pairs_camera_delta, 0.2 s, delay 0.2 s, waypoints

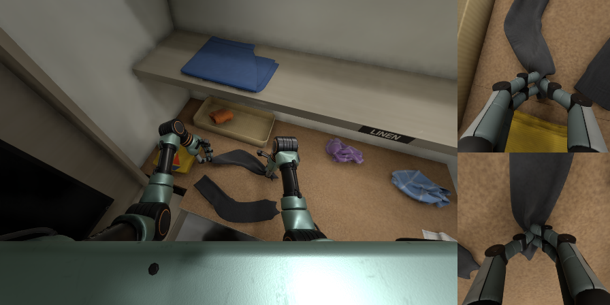R 188 87 809, -3 47 88, 43 -79 43, 0, tips 0 -9 146, 12 2 147, -12 3 147. L -93 12 813, 49 40 77, -17 91 -37, 0, tips 0 18 144, 12 1 145, -12 3 144. Base. Head 0 58. Camera 1557, 0 -53 -85

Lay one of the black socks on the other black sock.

R: position x=+3 y=-3 z=-13 rotation rx=-0.5 ry=+0.4 rz=-0.2 grip=+1 thumb thumb_x=+0 thumb_y=+26 thumb_z=-15 index index_x=+0 index_y=-20 index_z=-11 middle middle_x=+0 middle_y=-22 middle_z=-12 | L: position x=+0 y=+0 z=-1 rotation rx=+0.0 ry=-0.1 rz=-0.3 thumb thumb_x=+0 thumb_y=-20 thumb_z=-10 index index_x=+0 index_y=+14 index_z=-9 middle middle_x=+0 middle_y=+14 middle_z=-9 | base forward=+0 left=+0 turn_left=+0.0 | head pan=+0.4 tilt=-0.1
